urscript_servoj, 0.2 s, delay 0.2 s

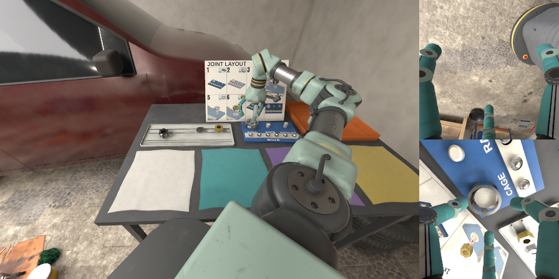R joints 95 95 -86 81 -133 121 58, 303 -679 76, 1 0 -100, 40 92 0, 71, tips 0 -44 146, 37 22 146, -37 21 146. L joints -13 113 25 123 -98 104 -83, 336 391 171, 0 0 -100, 0 -100 0, 142, tips 0 82 147, 71 -41 147, -71 -41 147. Torso joints 246. Base. Head -52 42. Camera 74 -67 488, 46 -58 -67, -79 -62 0
servoj([1.6568, 1.6558, -1.5028, 1.4197, -2.3289, 2.1161, 1.0208]) # right
rq_move(128) # right
set_thumb([0.000, -0.044, 0.146]) # right
set_index([0.037, 0.022, 0.146]) # right
set_middle([-0.037, 0.021, 0.146]) # right
servoj([-0.2345, 1.9708, 0.4314, 2.1441, -1.7190, 1.8140, -1.4477]) # left
rq_move(0) # left
set_thumb([0.000, 0.082, 0.147]) # left
set_index([0.071, -0.041, 0.147]) # left
set_middle([-0.071, -0.041, 0.147]) # left
set_torso([0.246])
set_base([0.000, 0.000, 0.0000])
set_head([-0.9061, 0.7334])

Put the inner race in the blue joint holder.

servoj([1.6461, 1.5560, -1.4909, 1.5805, -2.3021, 2.0758, 1.3852]) # right
rq_move(127) # right
set_index([0.038, 0.022, 0.147]) # right
set_middle([-0.038, 0.021, 0.146]) # right
set_base([0.000, 0.000, 0.0001])
